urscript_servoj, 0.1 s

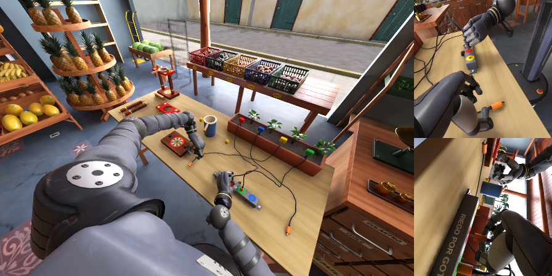R joints 12 0 -71 92 -54 -57 2, 442 132 867, 85 -30 -44, 37 92 10, 3, tips 18 33 107, 19 58 109, 7 45 63, -10 43 56, -22 42 51. L joints 52 53 -73 56 -63 91 95, 431 379 846, -45 -2 -89, -4 100 0, 16, tips 17 -25 106, 17 -69 107, 7 -43 74, -10 -40 66, -21 -39 60. Torso joints 765. Base. Camera 114 48 1477, 55 41 -73, 60 -80 0
servoj([0.2063, -0.0034, -1.2433, 1.6024, -0.9490, -0.9878, 0.0334]) # right
rq_move(247) # right
set_thumb([0.018, 0.033, 0.107]) # right
set_index([0.019, 0.058, 0.109]) # right
set_middle([0.007, 0.045, 0.063]) # right
set_ring([-0.010, 0.043, 0.056]) # right
set_little([-0.022, 0.042, 0.051]) # right
servoj([0.9155, 0.9191, -1.2670, 0.9702, -1.0917, 1.5802, 1.6575]) # left
rq_move(213) # left
set_thumb([0.017, -0.025, 0.106]) # left
set_index([0.017, -0.069, 0.107]) # left
set_middle([0.007, -0.043, 0.074]) # left
set_ring([-0.010, -0.040, 0.066]) # left
set_little([-0.021, -0.039, 0.060]) # left
set_torso([0.765])
set_base([0.000, 0.000, 0.0000])

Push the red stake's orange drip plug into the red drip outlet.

servoj([0.2091, -0.0024, -1.2487, 1.5937, -0.9530, -0.9875, 0.0445]) # right
rq_move(254) # right
set_thumb([0.018, 0.039, 0.104]) # right
set_index([0.019, 0.051, 0.105]) # right
set_ring([-0.011, 0.043, 0.055]) # right
set_little([-0.021, 0.041, 0.051]) # right
servoj([0.9156, 0.9205, -1.2669, 0.9720, -1.0915, 1.5800, 1.6583]) # left
rq_move(214) # left
set_thumb([0.017, -0.025, 0.107]) # left
set_middle([0.007, -0.043, 0.075]) # left
set_ring([-0.010, -0.040, 0.065]) # left
set_base([0.000, 0.000, -0.0002])
